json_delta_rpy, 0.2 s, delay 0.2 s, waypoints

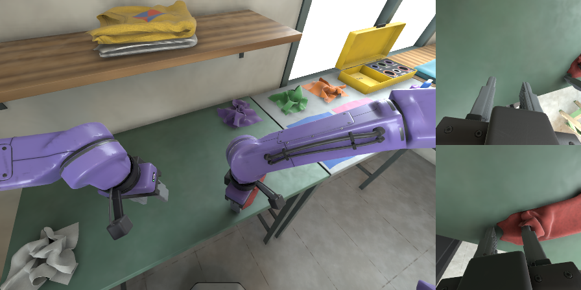R 372 -64 14, 4 -3 -100, 84 -54 5, 41. L 337 149 112, 20 -14 -97, 4 -99 15, 41. Base. Head 0 48. Camera 129 0 519, 67 0 -74, 0 -100 0

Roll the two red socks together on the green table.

{"right": {"position": {"x": 0.1, "y": 0.1, "z": -1.1}, "rotation": {"roll": -0.4, "pitch": -0.6, "yaw": 0.2}, "grip": 0.23}, "left": {"position": {"x": 0.3, "y": -0.2, "z": -0.2}, "rotation": {"roll": -0.2, "pitch": 0.0, "yaw": -0.2}}, "base": {"forward": -0.1, "left": 0.0, "turn_left": 0.0}, "head": {"pan": 0.2, "tilt": -0.1}}
